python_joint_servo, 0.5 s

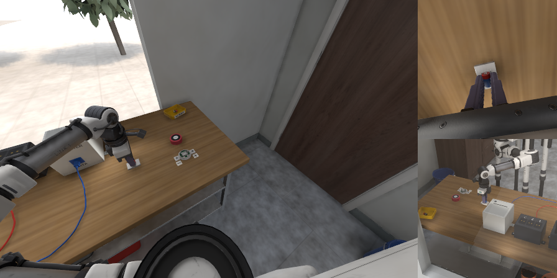R joints -82 104 90 109 -104 -85 -134, 661 213 24, 0 -1 -100, -95 -31 1, 13. Torso joints 552. Base. Camera 249 -19 497, 69 -17 -70, -23 -97 0
arm.servo_j([-1.430, 1.813, 1.576, 1.894, -1.807, -1.491, -2.343])
arm.gripper.move(0.013)
torso.move(0.552)
base.move(0.000, 0.000, 0.000)

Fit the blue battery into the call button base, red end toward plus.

arm.servo_j([-1.465, 1.898, 1.457, 2.020, -1.812, -1.423, -2.465])
arm.gripper.move(0.000)
